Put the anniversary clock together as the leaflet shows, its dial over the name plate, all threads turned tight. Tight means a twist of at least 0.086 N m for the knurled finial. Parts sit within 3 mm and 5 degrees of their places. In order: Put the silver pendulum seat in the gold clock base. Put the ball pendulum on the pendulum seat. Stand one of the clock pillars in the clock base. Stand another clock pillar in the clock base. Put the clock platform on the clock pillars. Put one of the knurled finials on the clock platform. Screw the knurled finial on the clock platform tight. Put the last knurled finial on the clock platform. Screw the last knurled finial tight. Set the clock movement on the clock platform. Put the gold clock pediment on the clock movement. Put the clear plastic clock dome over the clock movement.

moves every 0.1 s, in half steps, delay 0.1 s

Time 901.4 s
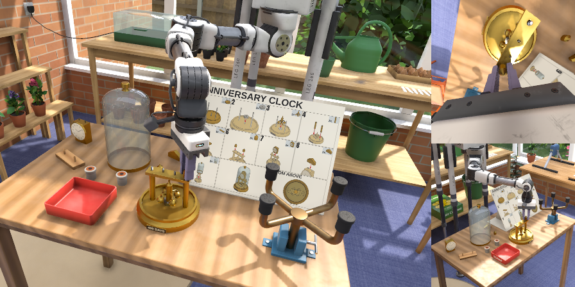C530 R489613402500600501463500593018e479548491

R500500500498606499500
R500500500498606499500e501488503
R500500500499606502500
R498500499499606502500
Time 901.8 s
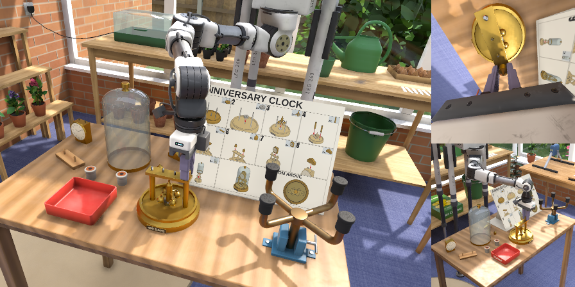C530 R489613402500600500539500592018e479546491

R498500499499608502500e501492503
R498500499497608501500
R498500499497606501500e501486503
R498500499497606501500
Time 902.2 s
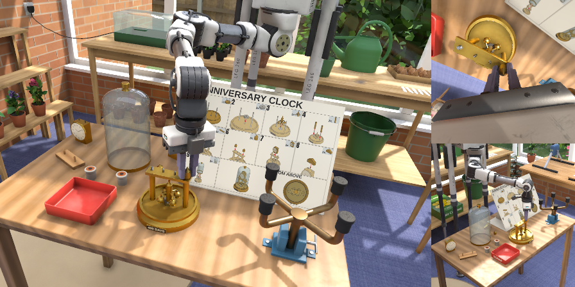C530 R489613402500600500592500538018e480544491

R498500499499606502500e503488499
R498500499500608500500
R498500499499608502500e504488497
R498500499499606502500
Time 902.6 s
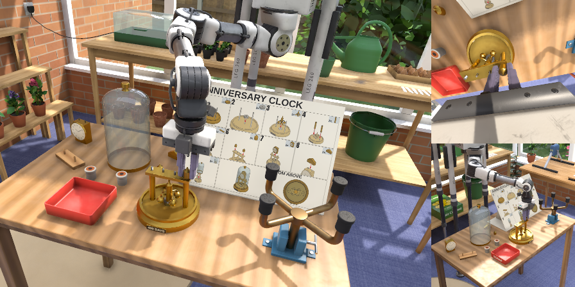C530 R489613402500600501593500462018e480542490

R498500499499606502500e504482500
R498500499499606502500
R498500499499606502500e504484500
R496500500497608501500
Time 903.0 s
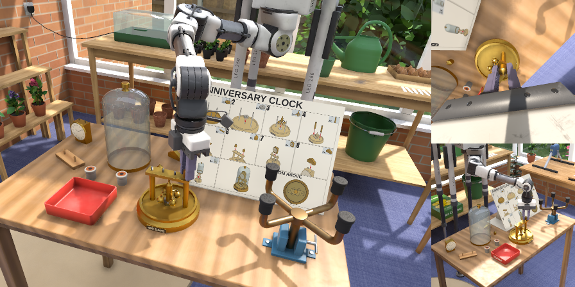C530 R490613402500600501540500409018e481540490

R496500500497608501500e503486499
R496500500499606502500
R497500501499606502500e506480497
R497500501499608502500
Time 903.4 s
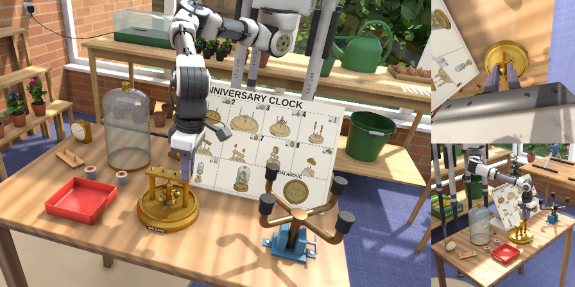C530 R490613402500600500465500406018e481537490

R497500501499608502500e508478498
R497500501499600502500
R497500501499564502500
hold
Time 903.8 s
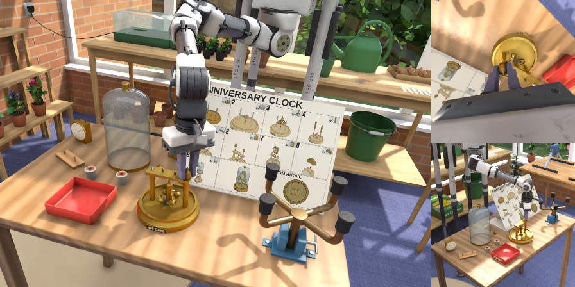C530 R489614402500600500411500454018e483534489

hold
hold
R497500501499500502510
R497500501499500502507
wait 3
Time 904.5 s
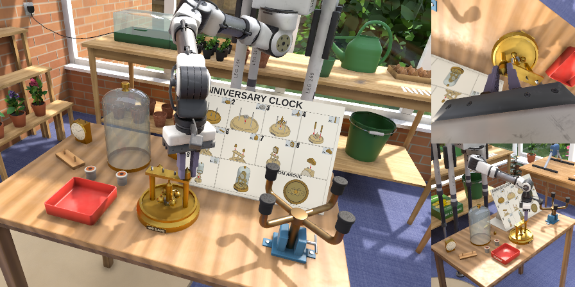C530 R489614402500600500409500458019e483533489

R500500500500498500500
R500500500500476500500
R500500500502436501500e497508501
R500500500502404501500
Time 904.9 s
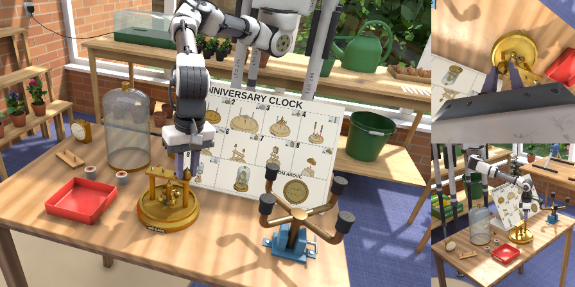C530 R489613402500600500412500453025e483534489

R500500500501394498500e495514502
R500500500501394498500
R500500500502394501500e496512503
R500500500502394501500
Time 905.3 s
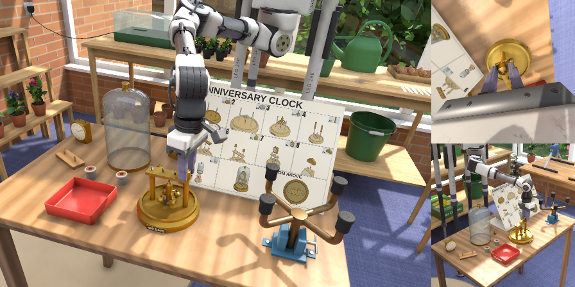C530 R489613402500600500466500406025e482537490

R500500500501394498500e496510503
R500500500501394498500
R500500500500392500500
R502502501502392501500e497512501
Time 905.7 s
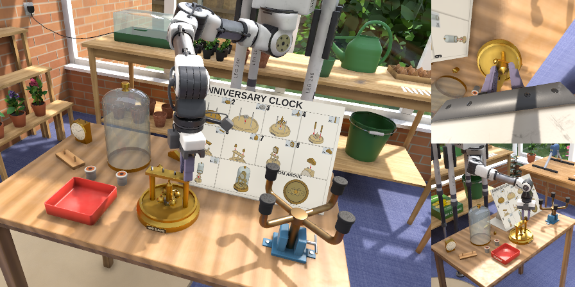C530 R489613402500600500541500409025e481539490

R500500500502394501500
R501500498502394501500e500506500
R500500500501394498500
R500500500501394498500e498510499
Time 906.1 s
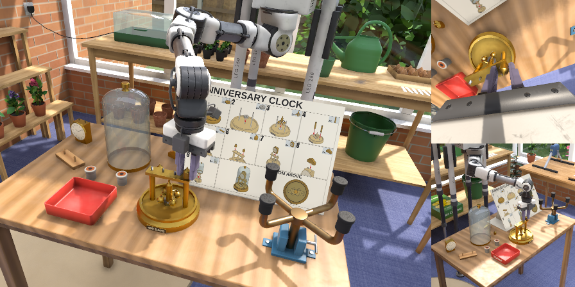C530 R489613402500600500593500464025e480542490

R500500500500394500500
R500500500502392501500e499508502
R500500500502392501500
R500500500500394500500e498506499
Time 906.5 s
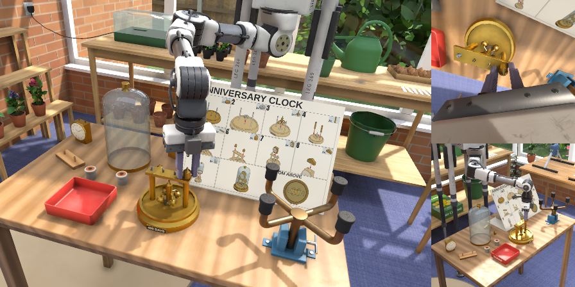C530 R489613402500600500592500540025e479544491

R500502500501394498500
R500500500502394501500e500504500
R500500500502394501500
R500498500500394500500e498502503
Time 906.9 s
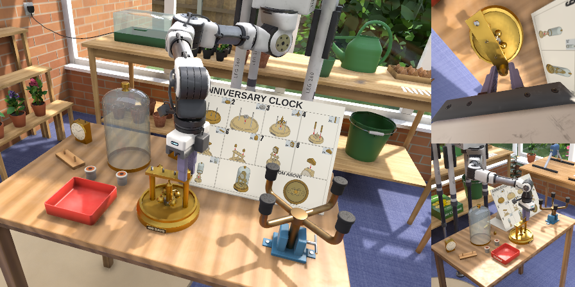C530 R489614402500600500538500592025e479546491

R500500500501394498500
R500500500500392500500
R500502500500392500500e499506497
R500500500502394501500
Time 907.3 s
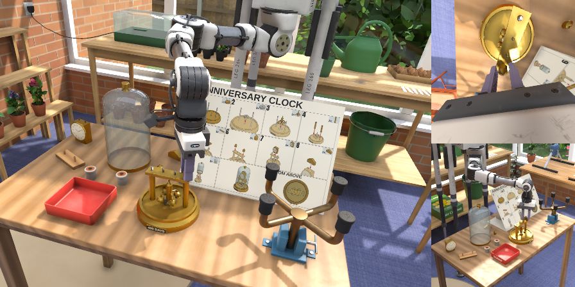C530 R489613402500600500462500593025e479548491

R500500500502394501500e501500498
R500500500501416498500
R500500500501458498500
hold
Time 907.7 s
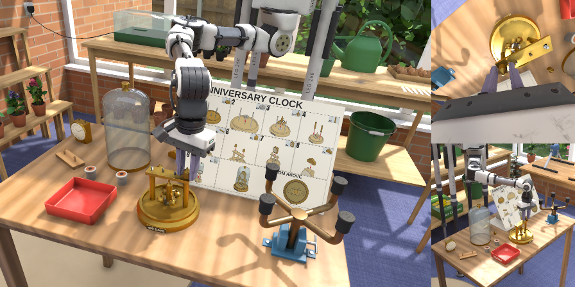C530 R489613402500600500411500545025e479548491

R500500500
R500500500499500502487
hold
R500500500500500500500
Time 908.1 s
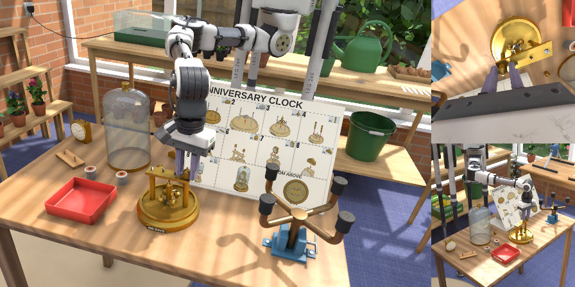C530 R489613402500600500409500540025e479548491

hold
hold
hold
R499500502500524500493
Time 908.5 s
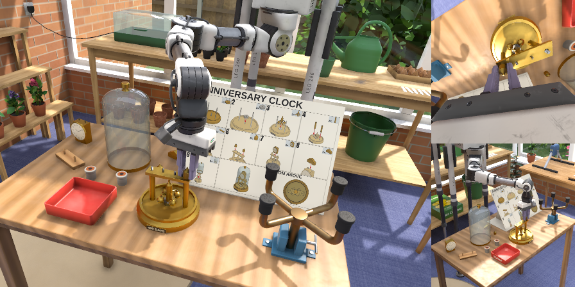C530 R489613402500600500408500540018e479548491

R499500502500564500500e501494498
R499500502500594500504
R500500500500606500500
R500500500499608502500e501494503
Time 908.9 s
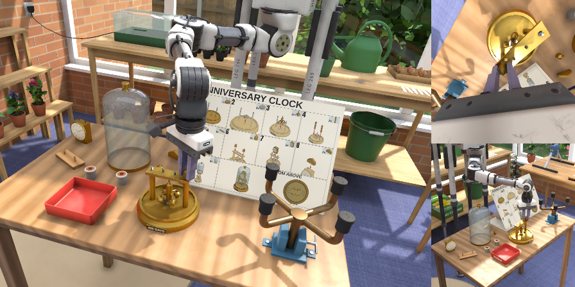C530 R489613402500600501438500578018e479548491

R498500499497606501500
R497500501497606501500e499490502
R498500499500608500500
R500500500500608500500e503486499
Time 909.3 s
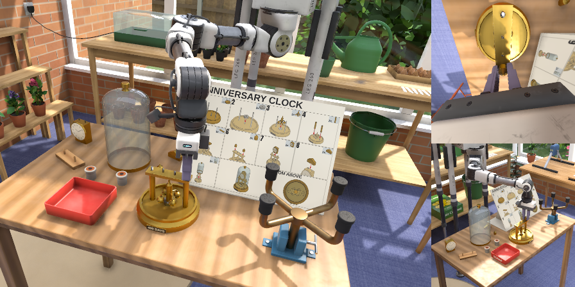C530 R489613402500600500511500599018e479547491

R498500499499606502500
R498500499499606502500
R498500499497606501500e500492500
R498500499497606501500
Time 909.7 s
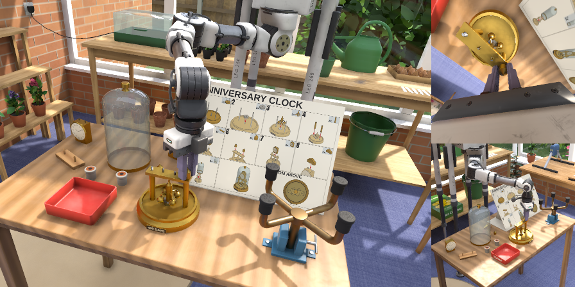C530 R489614402500600501578499563018e480545490

R498500499499608502500e502490501
R498500499499608502500
R498500499499606502500e503488499
R498500499499606502500
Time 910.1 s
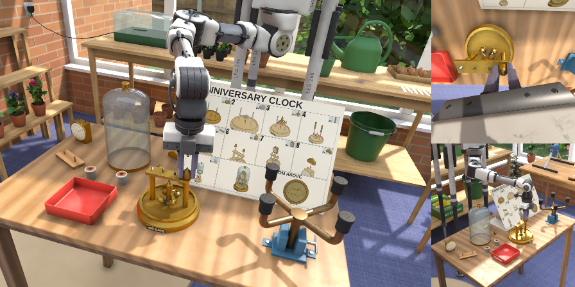C530 R489614402501600501600499491018e480544490

R498500499499606502500e504486497
R498500499499606502500
R498500499499608502500e503482502
R498500499499608502500
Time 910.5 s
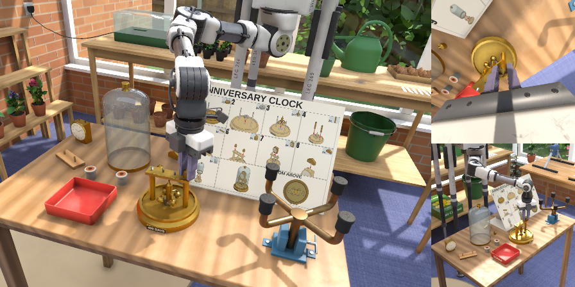C530 R489614402501600501565500424018e480542490

R497500501499606502500e504480500
R497500501499606502500
R497500501499606502500
R497500501499606502500e505482498
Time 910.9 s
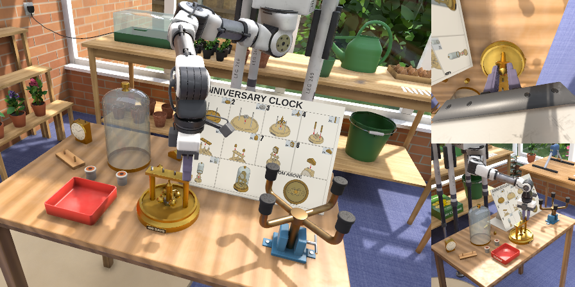C530 R489614402501600500493500400018e481538490

R497500501499608502500
R497500501499608502500
R497500501499606502500e505482498
R497500501499584502500
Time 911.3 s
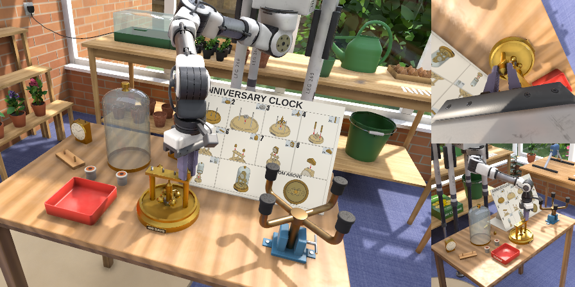C530 R489614402501600500425501434018e482536489

R497500501499542502500
hold
hold
R497500501501500503510
R497500501501500503507
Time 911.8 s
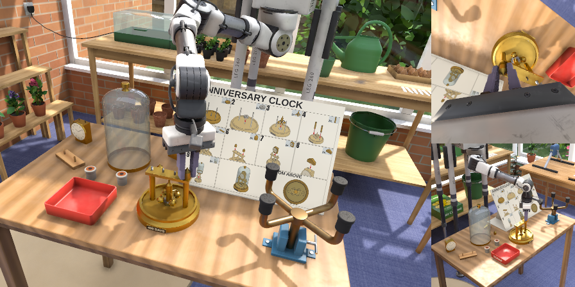C530 R489614402501600500409501457018e483534489

hold
hold
hold
hold
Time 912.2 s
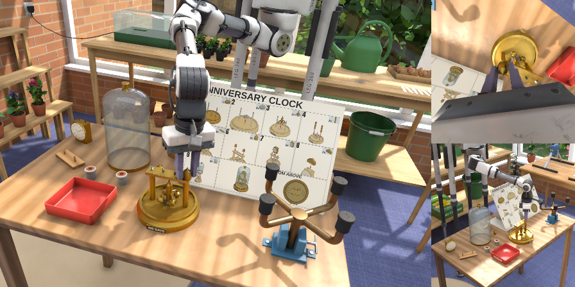C530 R489614402500600500409500458025e483534489

R500500500500492500500
R500500500500456500500
R500500500500418500500e496512500
R500500500501398498500
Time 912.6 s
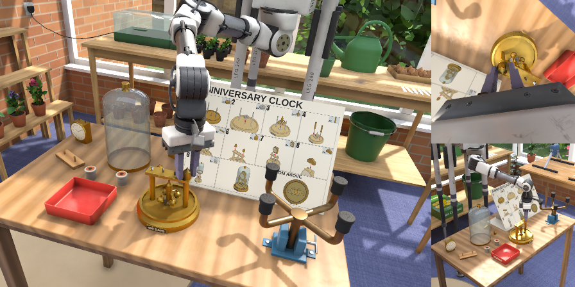C530 R489614402500600500415500447025e482534489

R500500500501394498500e495514502
R500502500500394500500
R500500500500394500500e496514500
R500500500502394501500
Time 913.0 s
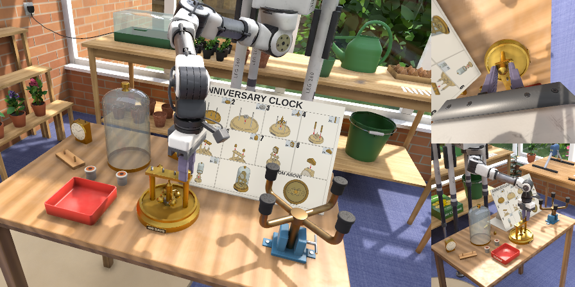C530 R489614402500600500475500403025e481537490

R501500498502392501500e498512499
R502500501503392499500
R500500500501394498500e497510501
R500500500500394500500
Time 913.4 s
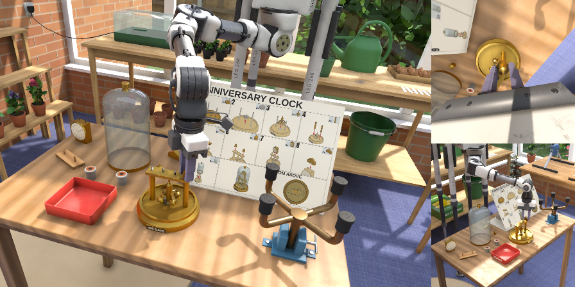C530 R489614402500600500550500414025e480540490

R500500500500394500500e497510501
R500500500502394501500
R500500500502394501500e499510497
R500502500503392499500e500506500
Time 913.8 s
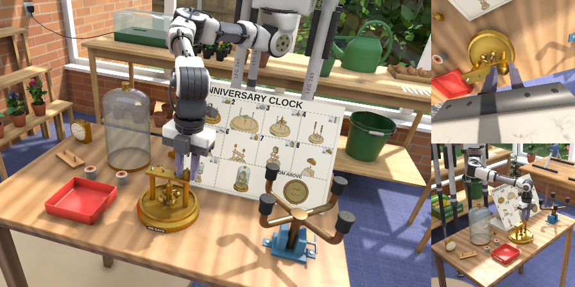C530 R489614402500600500596500473025e480543491

R500500500501392498500
R500500500500394500500e497508501
R500500500500394500500
R500500500502394501500e500504500
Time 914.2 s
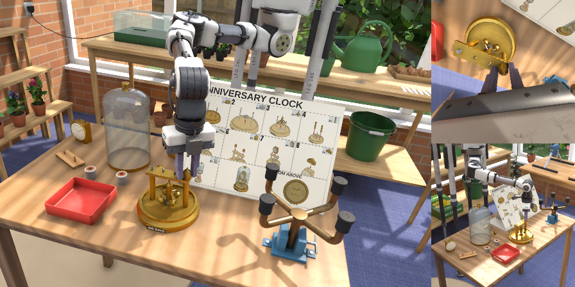C530 R489614402500600500588500548025e479545491

R500500500502394501500
R500500500500394500500e499506497
R500500500501394498500
R500500500503392499500e501506498
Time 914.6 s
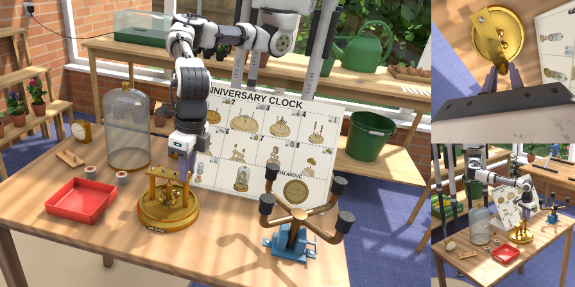C530 R489614402500600500529500596025e479546491

R500500500502392501500
R500500500500394500500e498502503
R500500500500394500500
R500500500500394500500e498502503
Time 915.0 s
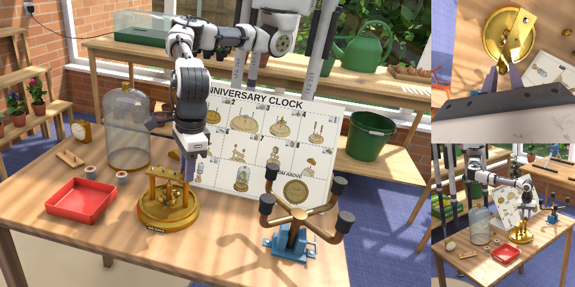C530 R489614402500600500454500589025e479548491

R500502500501400498500
R500500500503436499500
R500500500500476500500
hold
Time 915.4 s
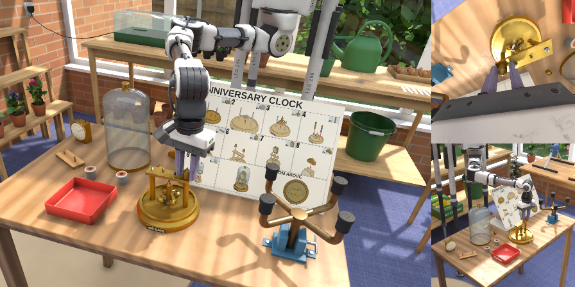C530 R489614402500600501409500542025e479549491

R499500502500500500487
R500500500
hold
hold
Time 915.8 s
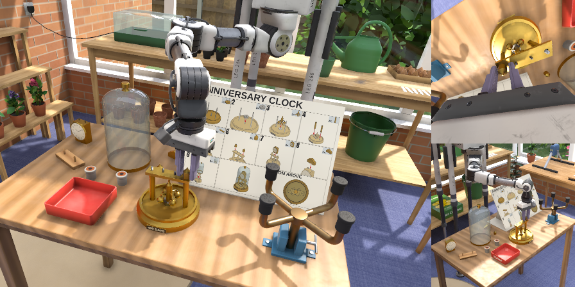C530 R489614402500600500408500540019e479549491

R498500499500508500500
R498500499499544502493e501494498
R498500499499582502500
R498500499499602502500e501492503
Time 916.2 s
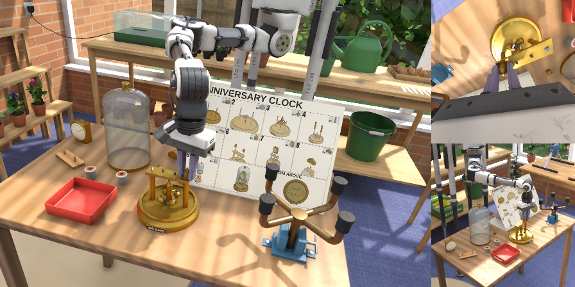C530 R489614402500600500414500551018e479549491

R497500501499608502500
R497500501499608502500e501492498
R498500499499608502500
R498500499497608501500e501490498
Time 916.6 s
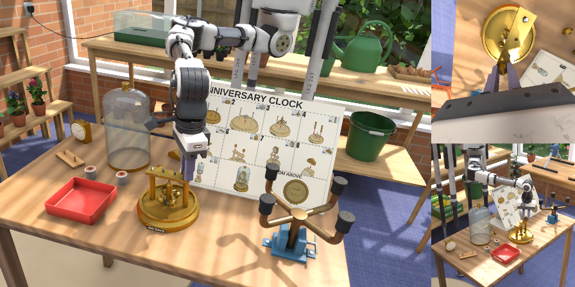C530 R489614402500600501472499596018e479548491

R498500499497608501500
R498500499499606502500e502488501
R497500501499606502500
R497500501499608502500e502486501
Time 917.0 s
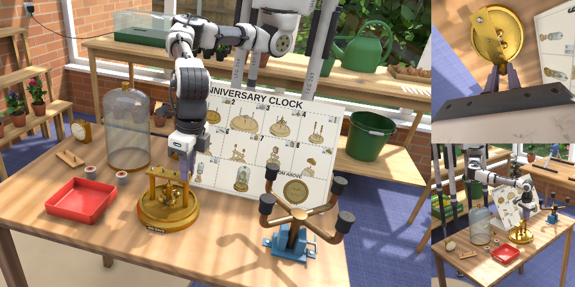C530 R489614402500600501548499588018e479546491

R498500499497608501500
R498500499497606501500e501488503
R498500499499606502500
R497500501499606502500e502488501
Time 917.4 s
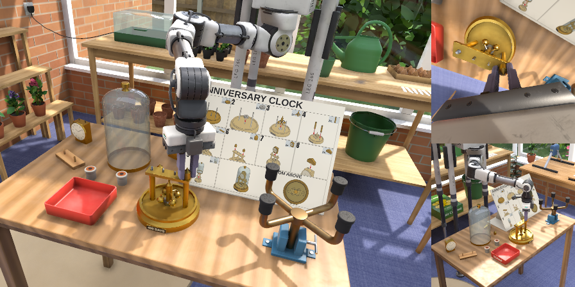C530 R489614402500600500596500529018e480544491

R497500501499608502500
R497500501499608502500e503486499
R498500499499606502500
R498500499499606502500e504488497
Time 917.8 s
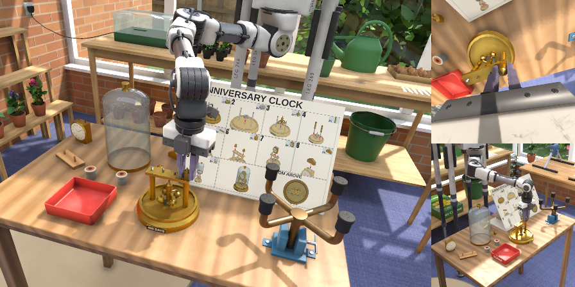C530 R489614402500600500589500454018e480542490

R498500499499606502500
R497500501499608502500e504486497
R497500501497608501500
R499500502500608500500e505482498
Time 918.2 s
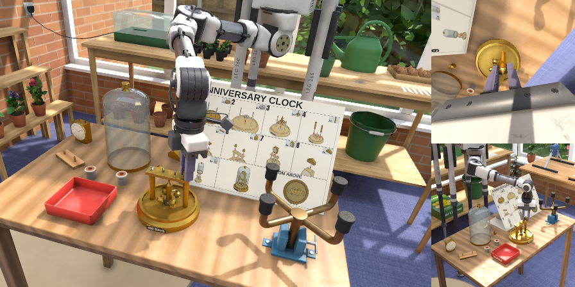C530 R489614402500600500532500405019e481540490

R500500500500608500500
R500500500500608500500e507482495
R500500500497608501500
R501500498497608501500
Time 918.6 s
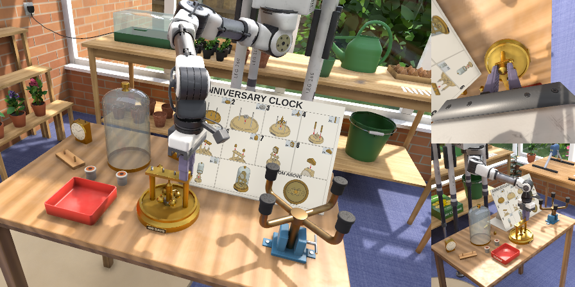C530 R489614402500600500456500410019e482537490

R501500498500602500500e508482498
R498500499500566500500
hold
hold
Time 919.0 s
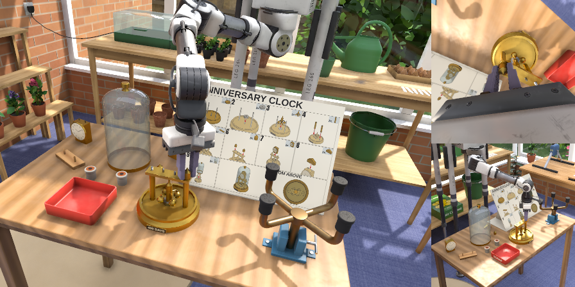C530 R489614402500600501410501456019e483534489

hold
R498500499499500502510
R498500499499500502507
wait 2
R500500500500500500500
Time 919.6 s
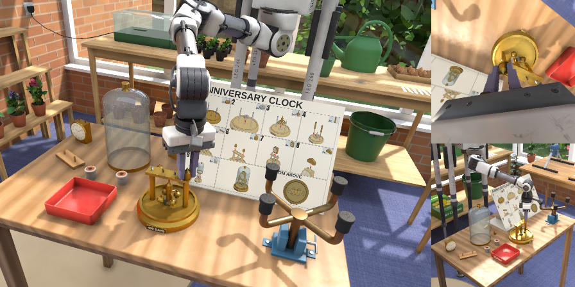C530 R489614402500600500410500457025e483534489

hold
R501482498
R500454500
R495444509498484499516
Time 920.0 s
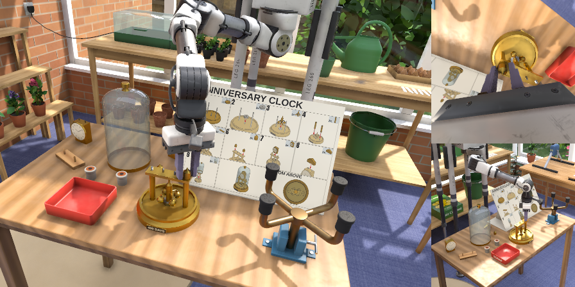C530 R489613402500600500409500458025e483533489

R487458527495458497500
R477476537496438495500e471492551
R474490538496428495500e472502546
R474498534497424496500e476512539
